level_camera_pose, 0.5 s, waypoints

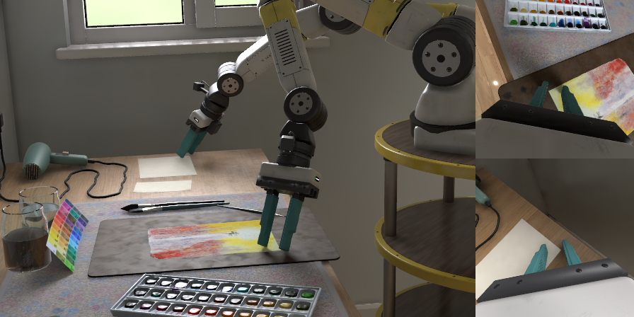R -165 496 2053, -52 81 28, 50 2 87, 37. L 51 492 1290, -27 87 -42, -85 -2 52, 34. Camera 515, -1 25 97, 100 3 0
R459624763448581528550502587037 L513623572473587458415498552034

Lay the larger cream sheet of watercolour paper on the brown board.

R459625763448581528550502587030 L512624573473587458415498552028
